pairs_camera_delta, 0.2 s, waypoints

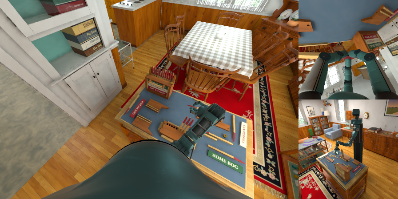R 314 59 738, -20 -21 96, -66 -70 -29, 9, tips 0 -11 150, 9 5 150, -15 9 153. Base. Camera 1679, 0 -59 -81

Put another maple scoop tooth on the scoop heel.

position x=+20 y=+9 z=-56 rotation rx=+12.4 ry=-1.5 rz=+27.5 grip=-9 thumb thumb_x=+0 thumb_y=+4 thumb_z=-2 index index_x=-7 index_y=-4 index_z=-5 middle middle_x=+12 middle_y=-7 middle_z=-7 | base forward=+0 left=+0 turn_left=+0.0
